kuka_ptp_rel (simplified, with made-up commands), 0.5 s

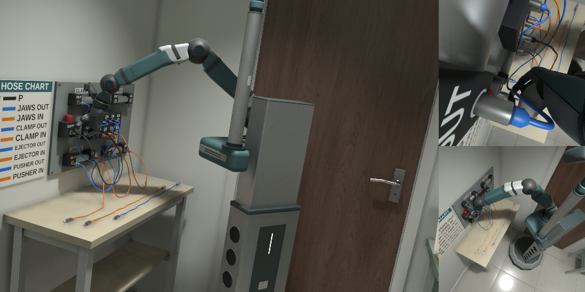R joints -63 44 81 37 140, 357 611 265, -4 79 -62, 28 -58 -76, 0, tips 15 37 106, 19 57 109, 7 45 63. Torso joints 746. Base. Camera -1302 1143 602, 80 -58 -18, -56 -81 15

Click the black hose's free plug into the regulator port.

PTP_REL {A1 -0.66, A2 -1.47, A3 2.71, A4 -1.32, A5 0.60}
SET_thumb({thumb_x -0.3, thumb_y -4.6, thumb_z 4.3})
SET_index({index_x -1.0, index_y 2.2, index_z 2.7})
SET_base({forward 0.4, left 0.0, turn_left -0.12})
